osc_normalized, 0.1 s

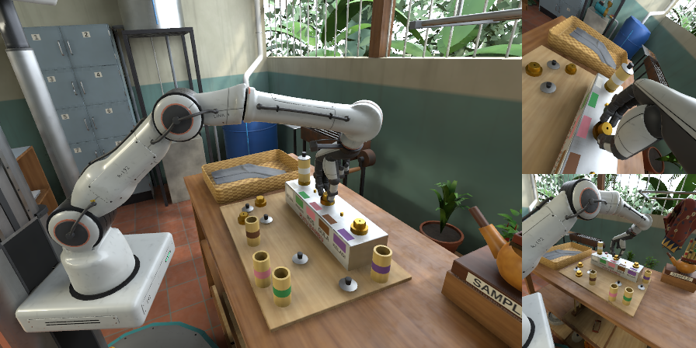R 693 207 135, -1 -1 -100, -17 99 0, 23, tips 21 44 176, 34 87 178, 9 89 177, -14 57 85, -30 58 77. Base. Camera 518 -566 568, -3 91 -42, 100 0 -7

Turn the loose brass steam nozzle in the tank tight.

[0.000, 0.000, 0.000, -0.002, 0.003, -0.252, 0.88, 0.000, 0.000, 0.000, 0.000, 0.000, 0.000, 0.000, 0.000, 0.000, -0.006, 0.002, -0.007, 0.000, 0.004, -0.011, 0.000, 0.000, 0.000]
